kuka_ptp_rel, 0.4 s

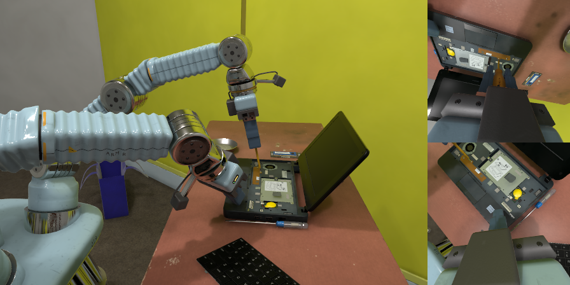R joints 9 32 33 82 -16 47 -33, 637 -53 40, 36 50 -79, 81 -58 1, 0. L joints -26 51 -27 30 1 92 -169, 669 113 103, 22 -3 -97, -4 100 -4, 25. Torso joints 245. Camera 666 -682 415, -11 92 -37, 99 12 -1

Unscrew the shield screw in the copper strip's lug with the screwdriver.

R: PTP_REL {A1 -0.02, A2 0.08, A3 -0.02, A4 -0.10, A5 -0.01, A6 0.05, A7 -0.01}
R: GRIP(0.2)
L: PTP_REL {A1 -0.61, A2 0.45, A3 -3.19, A4 0.21, A5 3.02, A6 -0.30, A7 30.70}
L: GRIP(0.0)
